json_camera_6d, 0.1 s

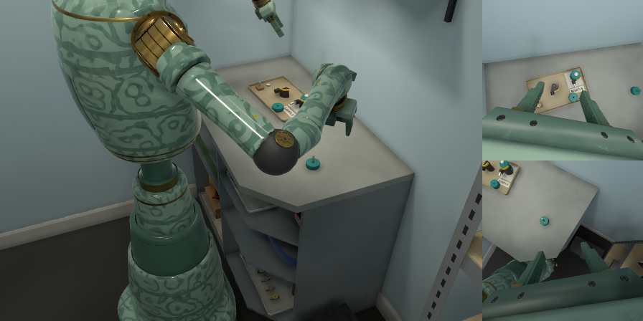R 256 -91 1243, 20 47 86, 90 26 -35, 69. L 150 -508 1739, 54 65 54, -3 65 -76, 69. Base. Camera 1790, -2 -78 -63
{"right": {"position": [0.256, -0.091, 1.243], "rotation": [0.387, -0.844, 0.371, 0.900, 0.258, -0.352], "gripper": 0.069}, "left": {"position": [0.150, -0.508, 1.739], "rotation": [0.842, -0.393, -0.370, -0.028, 0.653, -0.757], "gripper": 0.069}, "base": [0.000, 0.000, 0.000]}

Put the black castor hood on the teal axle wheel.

{"right": {"position": [0.257, -0.071, 1.259], "rotation": [0.386, -0.845, 0.369, 0.900, 0.258, -0.351], "gripper": 0.069}, "left": {"position": [0.151, -0.488, 1.755], "rotation": [0.841, -0.394, -0.370, -0.028, 0.653, -0.757], "gripper": 0.069}, "base": [0.000, 0.000, 0.000]}
